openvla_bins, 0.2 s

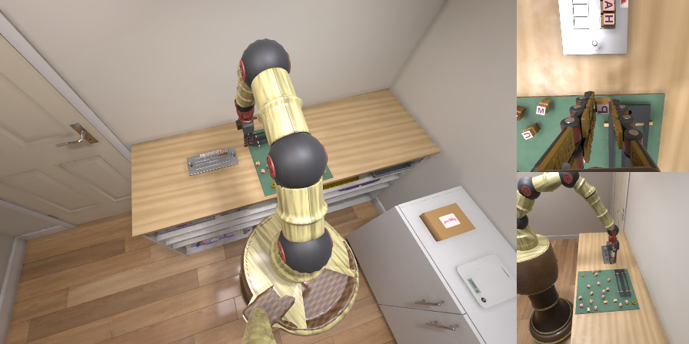R -58 -164 1134, -1 45 89, -31 -85 42, 21. Base. Camera 1016, 0 -48 -88

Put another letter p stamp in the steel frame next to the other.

84 137 123 131 128 130 32 128 128 128
